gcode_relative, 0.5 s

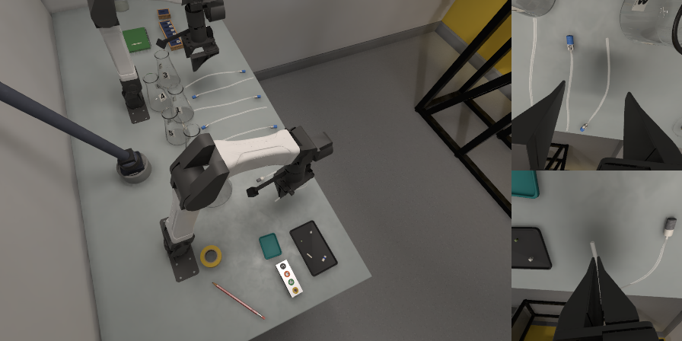R 398 -295 76, 10 -6 -99, -22 97 -8, 3. L 306 297 126, 1 0 -100, -2 100 0, 75. Camera 171 -529 830, 22 40 -89, 92 -40 5

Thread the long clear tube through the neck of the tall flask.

T1 G91 G1 X-13.3 Y23.4 Z89.8 A-8.0 B-12.7 C22.6 S0.4
